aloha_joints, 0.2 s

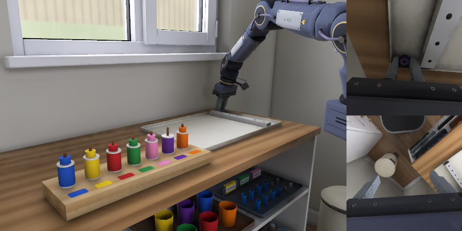R joints -45 27 -9 102 -13 64 43, 377 -10 292, 0 0 -100, 0 100 0, 110. L joints 8 75 -15 41 -15 47 34, 698 356 22, 21 16 -96, -61 80 0, 24. Torso joints 541. Base. Camera -527 665 289, 97 -8 -23, -8 -100 0
[0.148, 1.314, -0.269, 0.720, -0.265, 0.813, 0.591, 0.22, -0.781, 0.475, -0.163, 1.774, -0.231, 1.119, 0.753, 1.00, 0.541, 0.000, 0.000, 0.000]

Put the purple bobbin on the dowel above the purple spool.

[0.149, 1.317, -0.270, 0.719, -0.265, 0.811, 0.592, 0.15, -0.781, 0.475, -0.163, 1.774, -0.231, 1.119, 0.753, 1.00, 0.541, 0.000, 0.000, 0.000]
